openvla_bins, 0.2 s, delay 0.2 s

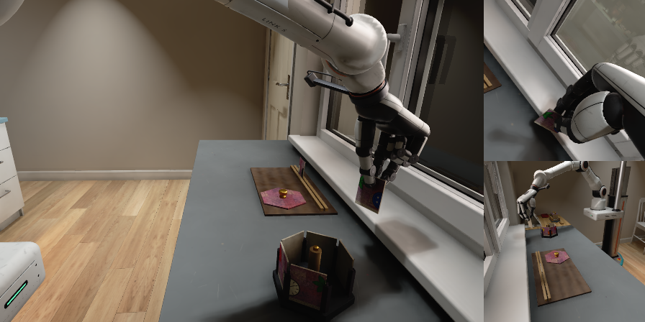R 287 36 635, -1 95 31, 89 -13 43, 0, tips 21 56 176, 33 75 178, 8 76 178, -14 61 80, -31 59 72. Base. Camera 1145, 2 -95 -32

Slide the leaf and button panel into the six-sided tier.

124 129 122 128 101 118 0 128 128 128 128 128 128 128 128 128 128 128 128 128 128 128 128 128 128
